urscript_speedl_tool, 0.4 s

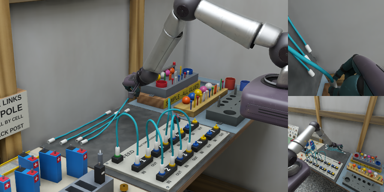R -26 591 1628, 21 78 59, -82 -19 54, 4, tips 15 33 125, 16 59 126, 6 45 64, -10 41 58, -22 41 52. Base. Camera 714, 1 35 94, 100 -3 0

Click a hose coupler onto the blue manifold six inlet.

speedl(in_tool([-0.223, -0.040, -0.090, -0.18, 0.42, 0.08]), a=5)
rq_move(255)
set_thumb([0.003, 0.014, -0.005])
set_index([0.002, -0.012, -0.003])
set_middle([0.000, 0.000, -0.002])
set_ring([0.001, 0.002, -0.003])
set_little([-0.001, 0.003, -0.003])
set_base([0.000, 0.000, 0.000])
